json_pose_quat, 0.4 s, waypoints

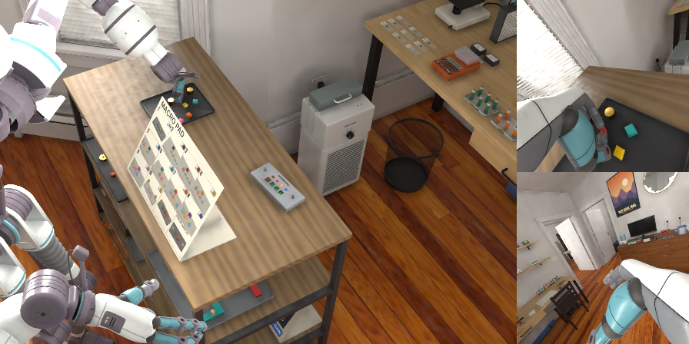R 653 -322 511, 41 70 -58, 88 -48 4, 119, tips 21 -14 152, 30 130 154, 6 130 155. L 198 751 7, 3 -6 -100, 33 -94 7, 1, tips 24 -41 133, 27 -71 135, 9 -54 92. Base. Camera 990 -926 1702, -18 63 -75, 95 30 2
{"right": {"position": [0.653, -0.322, 0.511], "rotation": [0.218, -0.761, -0.461, -0.401], "gripper": 0.119, "thumb": [0.021, -0.014, 0.152], "index": [0.030, 0.130, 0.154], "middle": [0.006, 0.130, 0.155]}, "left": {"position": [0.198, 0.751, 0.007], "rotation": [0.033, 0.986, 0.165, 0.011], "gripper": 0.001, "thumb": [0.024, -0.041, 0.133], "index": [0.027, -0.071, 0.135], "middle": [0.009, -0.054, 0.092]}, "base": [0.000, 0.000, 0.000]}

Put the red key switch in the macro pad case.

{"left": {"position": [0.198, 0.751, 0.010], "gripper": 0.000, "thumb": [0.025, -0.045, 0.132], "index": [0.028, -0.068, 0.134], "middle": [0.009, -0.053, 0.085]}}
